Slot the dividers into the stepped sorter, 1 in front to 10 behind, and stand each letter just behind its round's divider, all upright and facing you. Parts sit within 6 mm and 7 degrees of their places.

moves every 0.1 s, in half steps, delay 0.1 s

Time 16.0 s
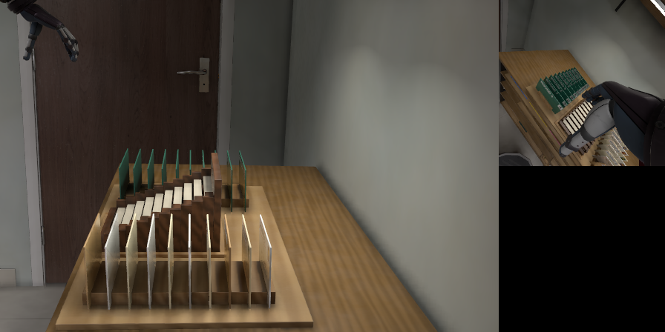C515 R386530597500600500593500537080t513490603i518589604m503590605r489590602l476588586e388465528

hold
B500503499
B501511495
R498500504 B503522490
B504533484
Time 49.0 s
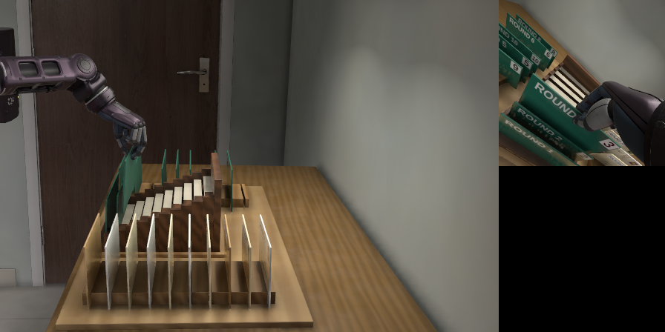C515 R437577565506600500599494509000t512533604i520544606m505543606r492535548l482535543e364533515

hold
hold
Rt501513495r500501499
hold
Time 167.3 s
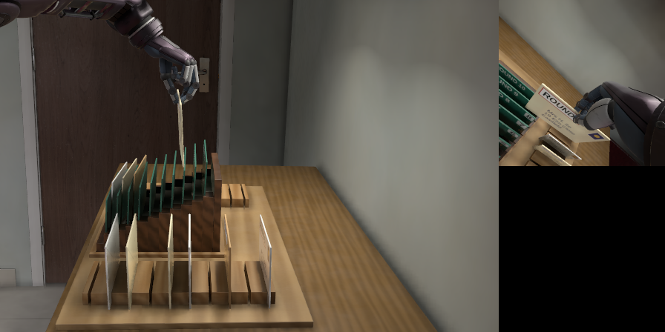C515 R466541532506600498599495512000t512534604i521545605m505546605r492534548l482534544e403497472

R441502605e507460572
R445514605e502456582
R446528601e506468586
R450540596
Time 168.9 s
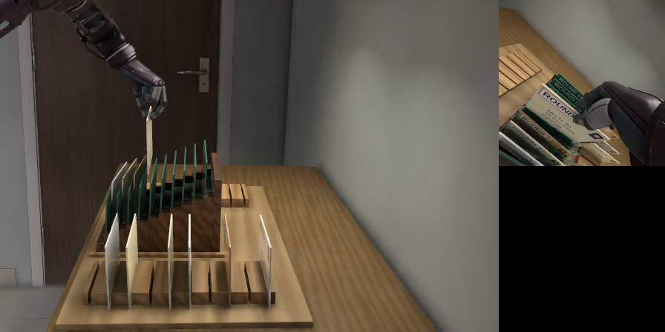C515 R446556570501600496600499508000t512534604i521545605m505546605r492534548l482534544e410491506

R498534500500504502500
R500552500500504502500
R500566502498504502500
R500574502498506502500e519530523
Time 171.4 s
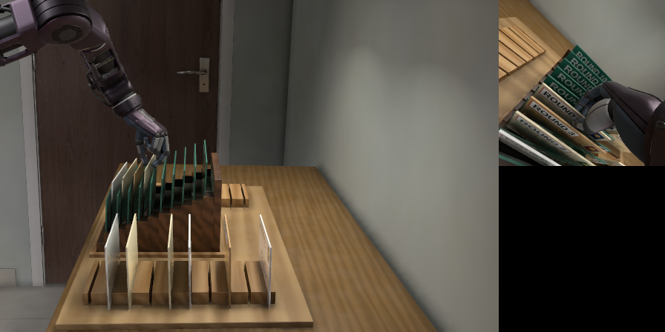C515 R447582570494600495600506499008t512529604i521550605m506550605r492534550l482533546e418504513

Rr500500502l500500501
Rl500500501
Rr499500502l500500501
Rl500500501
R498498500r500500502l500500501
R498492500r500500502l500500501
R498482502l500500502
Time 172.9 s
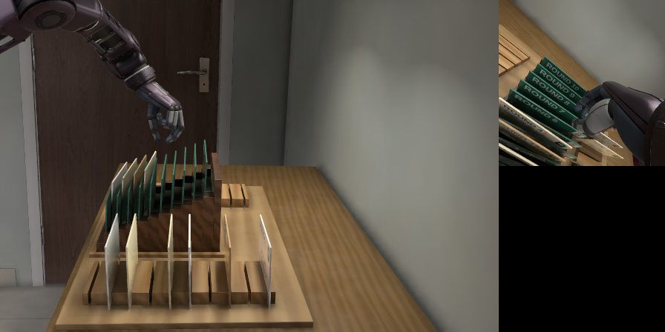C515 R457566560494600495600506499012t512527604i520552605m506551605r492534555l482533550e415498501

R575502421
R575508423
R575514423
R575518423
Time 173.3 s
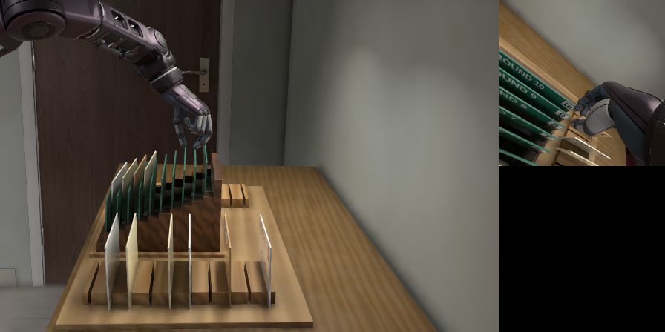C515 R473565543494600495600506499012t512527604i520552605m506551605r492534555l482533550e415502491

R573520427500498498500
R573524427502496496500
R571528427504494494500
R573534427504492494500
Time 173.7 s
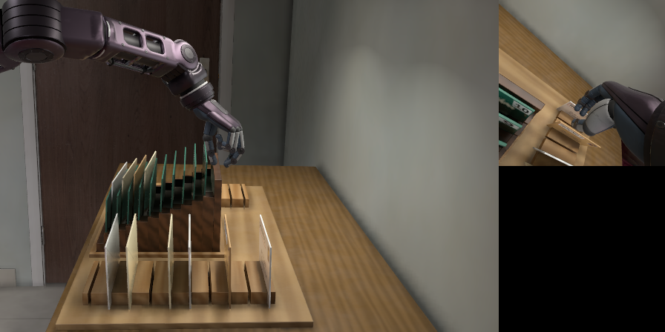C515 R489570527494600496600506501012t512527604i520552605m506551605r492534555l482533550e417511485

R571542431504492494500
R563548439504490494500
R550556452504492494500
R533558469
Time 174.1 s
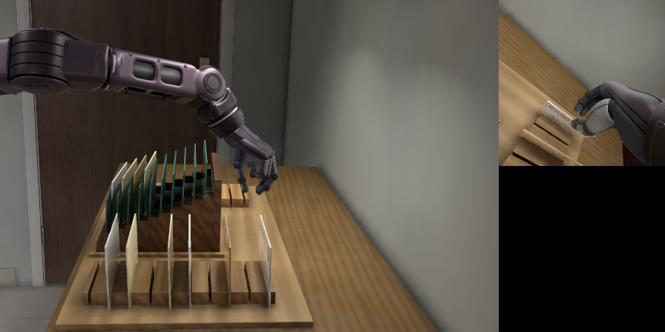C515 R504578512498600498600502507012t512527604i520552605m506551605r492534555l482533550e420523484

R515548485502498496500
R504532498500498498500
R498514502
R498504502
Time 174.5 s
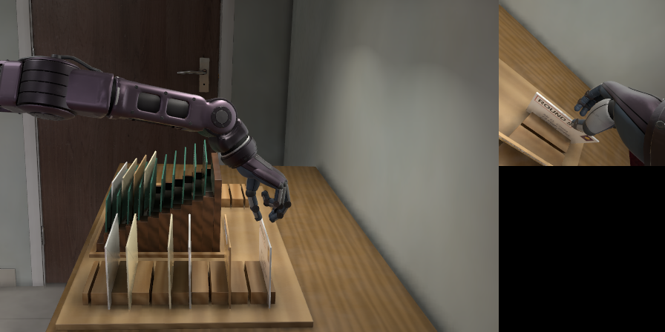C515 R508588508500600500600500509012t512527604i520552605m506551605r492534555l482533550e422532486

hold
hold
hold
R496506504
R498516504
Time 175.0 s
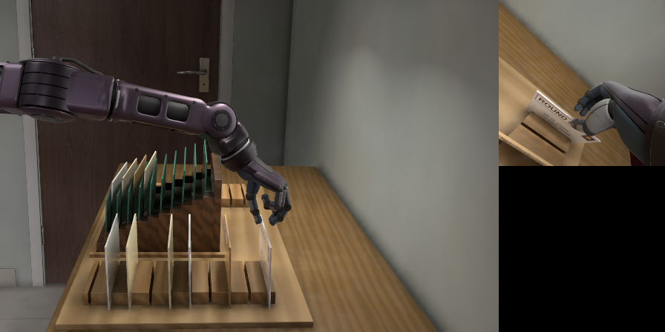C515 R508589508500600500600500510012t512527604i520552605m506551605r492534555l482533550e422533487

R498526502
R498528502t501505500i500496500m500496500
R496522502
R498512502t500505500i500496500m500496500
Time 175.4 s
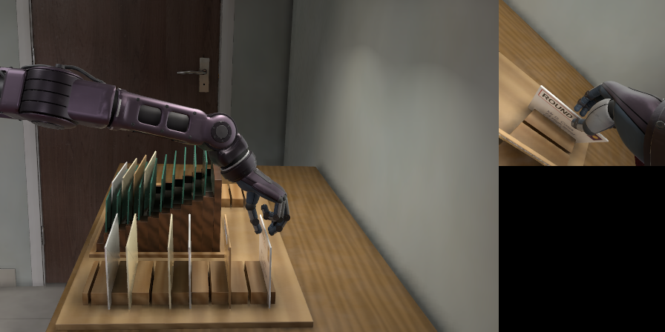C515 R508595508500600500600500510008t512529604i520550605m506550605r492534555l482533550e422536487

Rt500505500i500495500m500496500
Rt500504500m500496500
Rt500505500i500495500m500495500
Rt500503499i499499500m499499500
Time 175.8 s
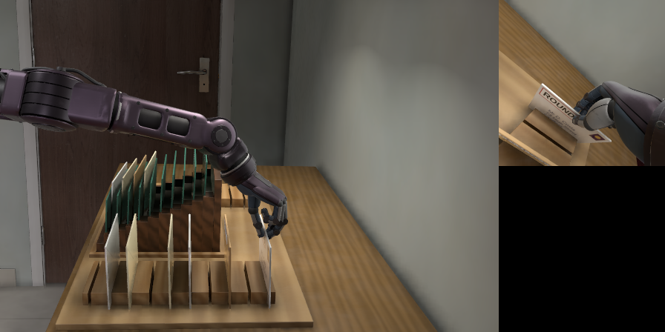C515 R509596508500600500600500510001t513533605i521546606m506546605r492534555l482533550e422537488

Rt501508496i499497498m499498498r500500499l501500499
Rt502513494i498495497m499496497r500500497l501500498
R498488502t502513495m500495497
R496472502t501512496l501500498
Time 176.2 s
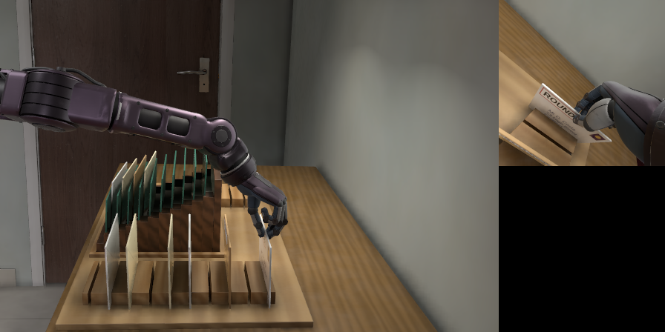C515 R509596508500600500600500510000t513534604i520545605m505546605r492534554l482533549e422537488

R494446504r500500498l501500498
R493424512r500500498
R483410529r500500498l500500498
R472404547500500498500e488426493
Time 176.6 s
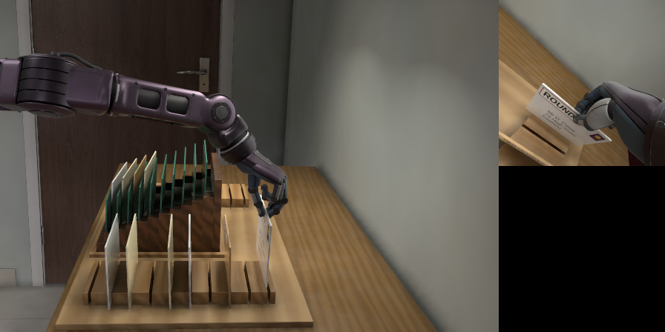C515 R508584509500600500600500510000t512534604i520546605m506546605r492534552l483533547e422531486

R463406560r500500498l500500498
R459408568498498498500
R455414572498498498500
R453418574498498498500m499494497r500501498l500501499
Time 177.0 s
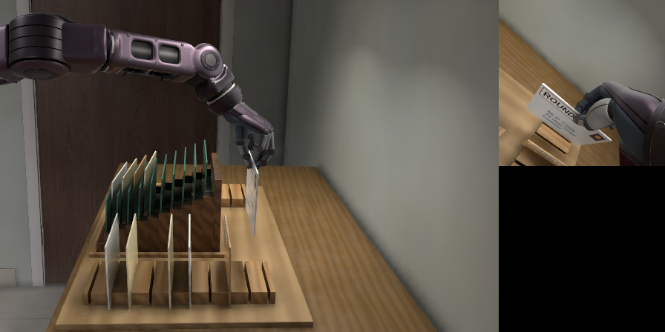C515 R502567520502600499599498510000t512534604i520546605m506546605r492533550l482533545e419516485

R449424574498500498500
R443426577498500498500
R437432577500498498500
R431440577
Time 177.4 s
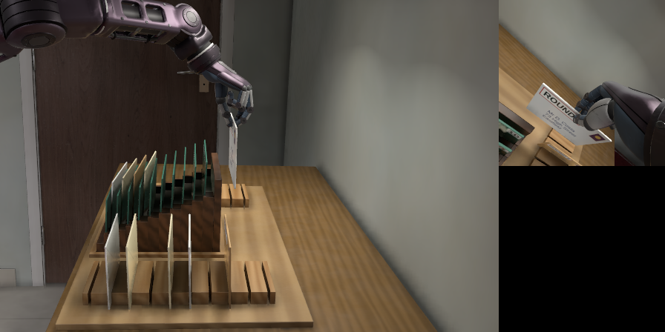C515 R490549537504600498599496511000t512534604i520546605m505546605r492534548l482534544e415504489

R423454578500500500500
R415466578e477452529
R411482576e477456529
R409494576e481464533
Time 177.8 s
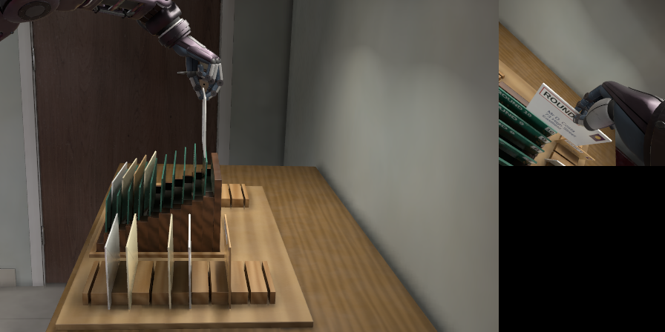C515 R474541552505600498599496511000t512534604i520546605m505546605r492534548l482534544e411494494

R409510574e486470537
R413526570
R430542557
R450552542
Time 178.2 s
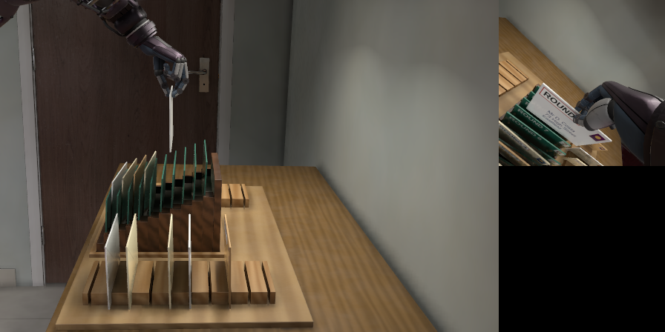C515 R456544567505600498599496511000t512534604i520546605m505546605r492534548l482534544e408487501

R471548523
R488534509
R496516502
hold
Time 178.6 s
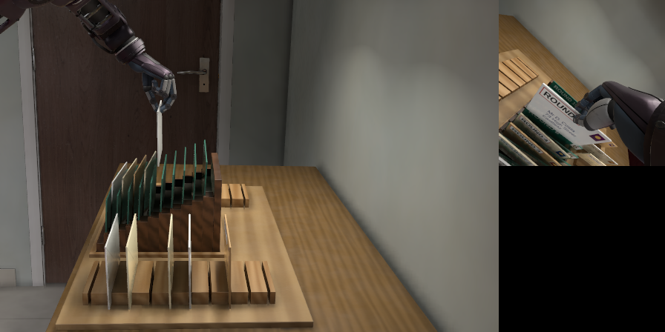C515 R451553571504600498599496511000t512534604i520546605m505546605r492534548l482534544e409489506

R498500502
hold
hold
hold
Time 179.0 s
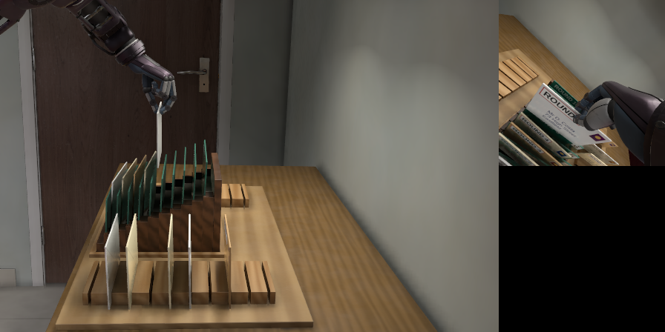C515 R451553571504600498599496511000t512534604i520546605m505546605r492534548l482534544e409489506

hold
R500500500
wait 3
R498504500502500500500
R498508500504502502500
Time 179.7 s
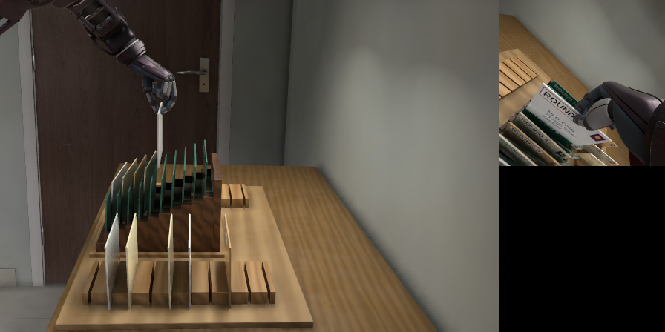C515 R452553571504600498599496511000t512534604i520546605m505546605r492534548l482534544e409489506

R498514500
R498520502500502502500
R498534502t500511496r500501499l500501499
R498550502500504502500
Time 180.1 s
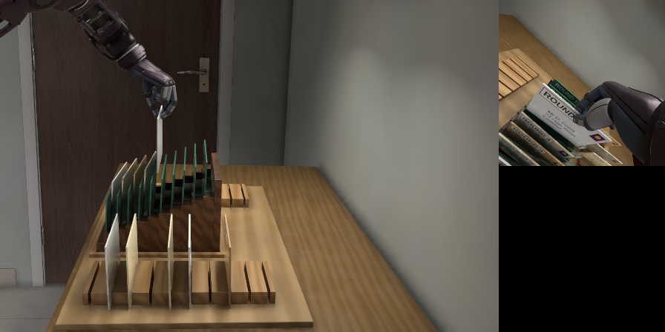C515 R452556570503600499599497510000t512534604i520546605m505546605r492534548l482534544e410490506

R498566502500506502500e528546507
R500574502500506504500
R500570502500506504500
R498560500
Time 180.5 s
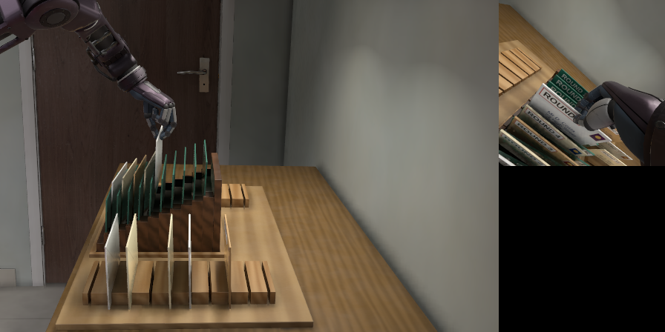C515 R452569571501600499600499506000t512534604i520546605m505546605r492535547l482535543e415498507

R496544502498504500500
R498526502
hold
R498502500
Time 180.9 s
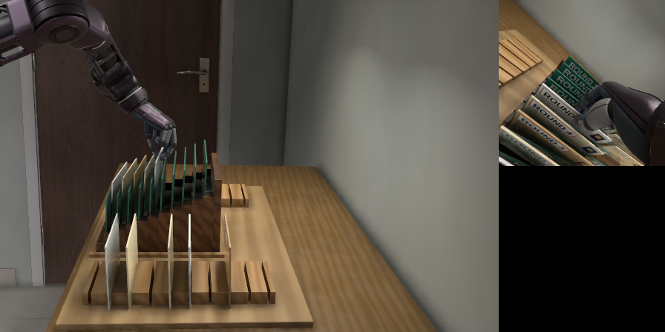C515 R452578571500600499600501504000t512534604i520546605m505546605r492535547l482535543e418504510

hold
hold
hold
R500500502500502502500
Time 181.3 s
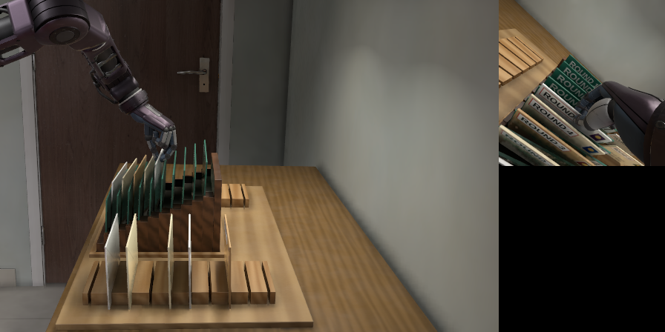C515 R452579570500600499600500504000t512534604i520546605m505546605r492535547l482535543e418504510

R502504504500504504500
R502506504
R498506502t501508497i499496499m500495498r500501500
Rt500503499i500499499m500498499
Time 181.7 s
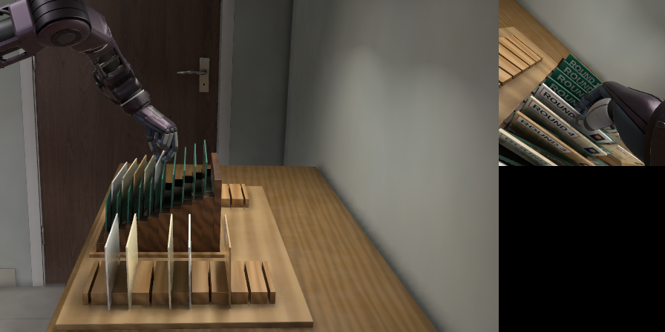C515 R452580571498600499600502502000t512534604i520546605m505546605r492535547l482535543e419505511

Rt500499500i500501500m500501500r500499500
R498502500500502500500t500497500i500503500m500503500r500499500
Rt500497500i500503500m500503500
hold
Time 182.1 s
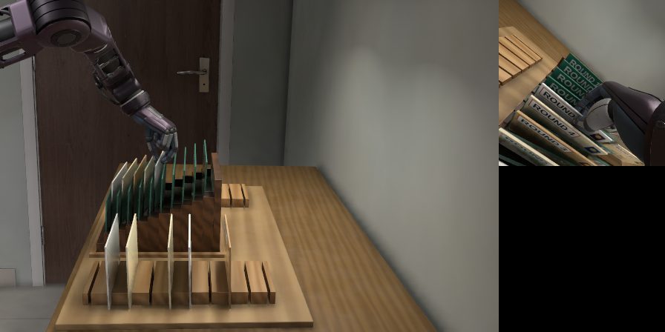C515 R452580571498600499600502501002t512533604i520547605m505547605r492535547l482535543e419505511

R498498502
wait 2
Rt500499500r500499503l500500502
Rm500501500l500499502
Rt501499500r500499506l500498505
